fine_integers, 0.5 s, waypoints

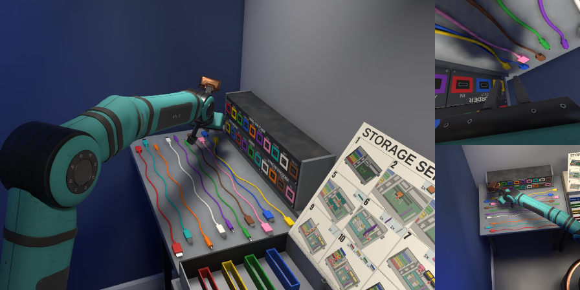R 1004 -84 70, 72 -1 -69, 2 100 1, 26. Camera -97 -401 641, 85 23 -48, 27 -96 2
100431,-8429,7017,222,23388,-25,2555

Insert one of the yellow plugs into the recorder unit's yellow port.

104252,-9439,4122,-353,23526,231,2555
